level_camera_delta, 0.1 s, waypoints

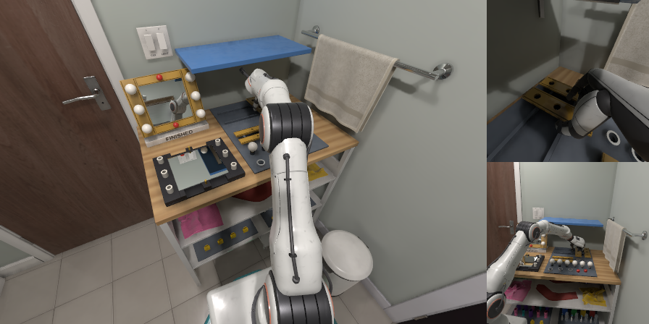R 101 525 953, -20 88 43, 80 -10 59, 42, tips 22 22 177, 22 110 178, 9 62 105, -14 57 94, -30 56 85. Base. Head -20 45. Camera 584, 0 71 71, 100 0 0

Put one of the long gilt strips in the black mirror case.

R502501512502512506501t500500500i499500500m501500501r501500500l500500500 B500500500 E500500
